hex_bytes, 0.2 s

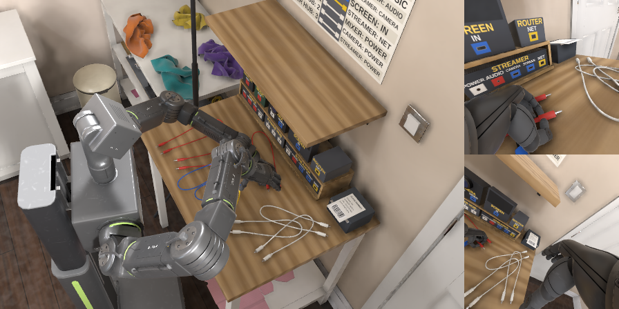R 120 1057 727, 0 100 0, 97 0 23, 81, tips 13 -10 103, 18 89 104, 3 90 105, -11 90 102, -24 88 86. L 195 1398 960, 10 86 -49, -98 0 -19, 1, tips 15 -28 90, 16 -46 91, 5 -37 61, -8 -34 55, -18 -33 50. Base. Camera 1395, 3 78 62, 100 -4 0

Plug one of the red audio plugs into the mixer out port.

8008008008008008000008008008008008008008008008008008008008008008008107FB7F2800800800FFF80E7DB7EF80E8117ED8017FF7EA8008008008018007F4800800800
